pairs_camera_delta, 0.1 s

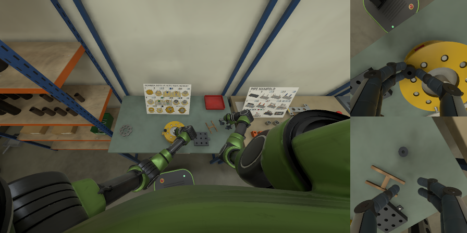R 422 77 1003, 0 50 87, 82 49 -28, 35, tips 0 -27 146, 12 25 147, -12 26 147. L 40 180 959, 2 50 87, -80 -51 31, 17, tips 0 21 143, 12 -12 145, -12 -13 146. Base. Head -11 60. Camera 1828, 0 -50 -87

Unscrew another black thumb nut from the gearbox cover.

R: position x=+0 y=+0 z=+0 grip=-1 thumb thumb_x=+0 thumb_y=+0 thumb_z=+0 index index_x=+0 index_y=+0 index_z=+0 middle middle_x=+0 middle_y=+0 middle_z=+0 | L: position x=-1 y=-2 z=-1 rotation rx=-0.1 ry=-21.1 rz=-34.6 grip=-15 thumb thumb_x=+0 thumb_y=-30 thumb_z=-15 index index_x=+0 index_y=+23 index_z=-11 middle middle_x=+0 middle_y=+26 middle_z=-13 | base forward=+0 left=+0 turn_left=+0.0
